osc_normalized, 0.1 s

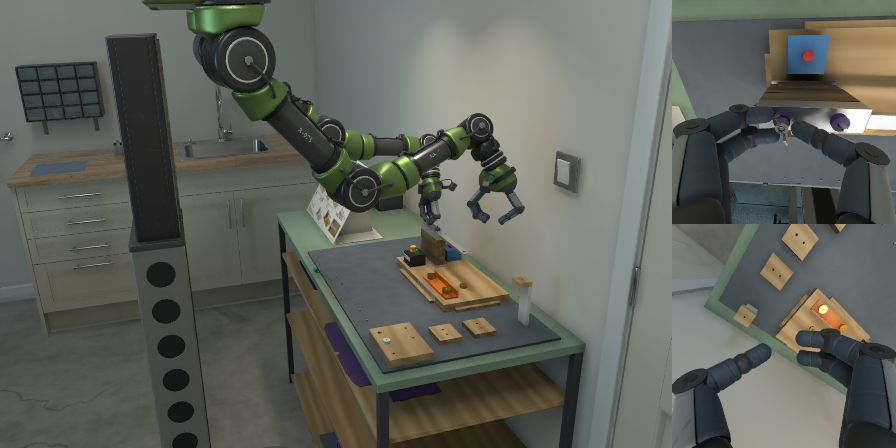R 693 -154 277, -3 4 -100, -70 71 5, 24, tips 0 -21 129, 12 20 130, -12 20 131. L 695 226 151, 1 6 -100, -10 -99 -6, 13, tips 0 16 128, 12 -19 131, -12 -11 129. Base. Camera -38 -1376 778, 24 91 -34, 96 -27 -3

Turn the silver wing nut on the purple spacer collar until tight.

[0.000, 0.000, 0.000, 0.000, 0.000, 0.000, 0.62, 0.000, 0.000, 0.000, 0.000, 0.000, 0.000, 0.000, 0.000, 0.000, 0.000, 0.000, 0.000, 0.000, 0.000, 0.000, 0.54, 0.000, 0.000, 0.000, 0.000, 0.016, -0.002, 0.000, 0.000, 0.000, 0.000, 0.000, 0.000]
